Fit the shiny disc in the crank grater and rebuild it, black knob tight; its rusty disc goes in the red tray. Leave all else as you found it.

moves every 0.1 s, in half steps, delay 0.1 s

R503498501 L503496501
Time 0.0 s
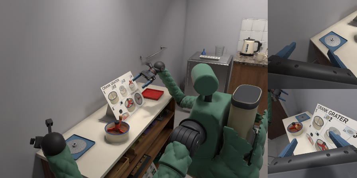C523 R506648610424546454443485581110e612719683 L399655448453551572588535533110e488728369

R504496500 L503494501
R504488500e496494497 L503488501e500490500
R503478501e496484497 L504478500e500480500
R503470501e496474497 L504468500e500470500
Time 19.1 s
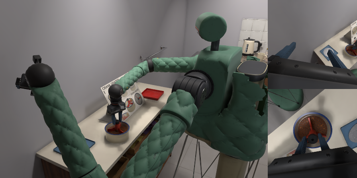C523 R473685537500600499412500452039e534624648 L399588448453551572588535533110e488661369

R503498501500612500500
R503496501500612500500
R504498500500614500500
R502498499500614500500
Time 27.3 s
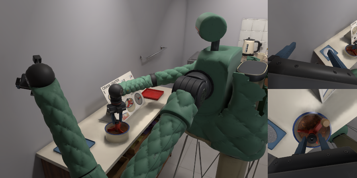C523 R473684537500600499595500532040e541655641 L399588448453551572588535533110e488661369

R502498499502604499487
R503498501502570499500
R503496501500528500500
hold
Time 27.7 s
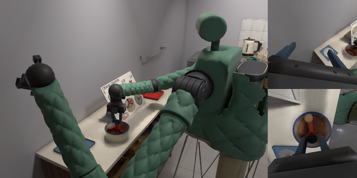C523 R473684537500600500596500471031e543662637 L399588448453551572588535533110e488661369

hold
hold
hold
R504498500500452500490
R504496500500406500500
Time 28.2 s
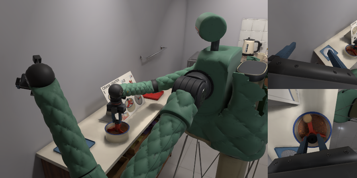C523 R473684537500600500596500473031e543661638 L399588448453551572588535533110e488661369

R504496500500386500500
R504496500501386502500
R504496500501384502500
R504498500500382500500
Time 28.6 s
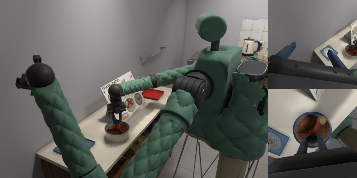C523 R473684537500600499586500551030e540649643 L399588448453551572588535533110e488661369

R504498500498382501500
R504498500499384503500
R504496500499386503500
R504496500498386501500
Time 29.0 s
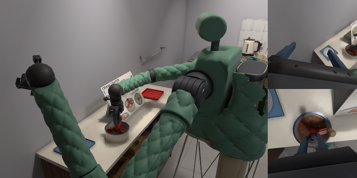C523 R473684537500600500520500598030e537639646 L399588448453551572588535533110e488661369

R504496500498384501500
R504496500498388501500
R504496500498386501500
R504496500498388501500
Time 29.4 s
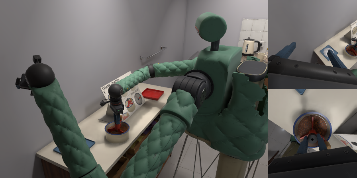C523 R473684537500600500440500580030e535630647 L399588448453551572588535533110e488661369

R504496500500386500500
R504496500500384500500
R504496500500386500500
R504496500500388500500
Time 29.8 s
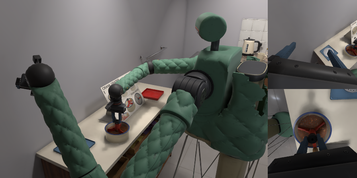C523 R473684537500600500401500510030e534623648 L399588448453551572588535533110e488661369

R504496500500384500500
R504496500500384500500
R504496500500386500500
R504496500498386501500
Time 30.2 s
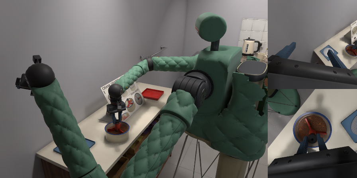C523 R473684537500600500426500433030e533617648 L399588448453551572588535533110e488661369

R504496500498386501500
R504496500498388501500
R504496500498388501500
R504496500498386501500
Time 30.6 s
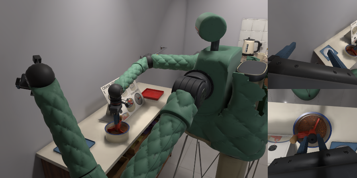C523 R473684537500600500500500400030e532612648 L399588448453551572588535533110e488661369

R504496500498388501500
R504496500498392501510
R504496500498432501503
R504496500500486500509
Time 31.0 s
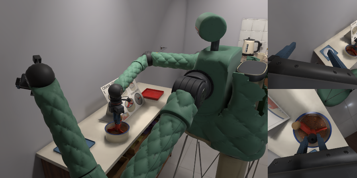C523 R473684537500600500570500429031e531608648 L399588448453551572588535533110e488661369

R503496501500544500500
R503498501500588500500
R503498501500610500500
R503498501500614500500
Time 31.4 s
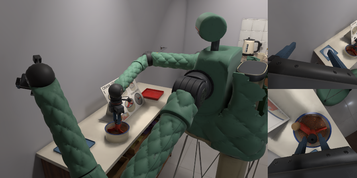C523 R473684537500600500538500407039e532611648 L399588448453551572588535533110e488661369

R502498499500614500500
R502498499498612501500
R503496501500612500500
R504498503500612500500
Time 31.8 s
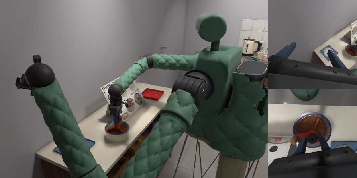C523 R473684537500600499457499410039e533616648 L399588448453551572588535533110e488661369

R503498501500614500500
R503498501500612500500
R504496500500614500500
R504496498500612500500
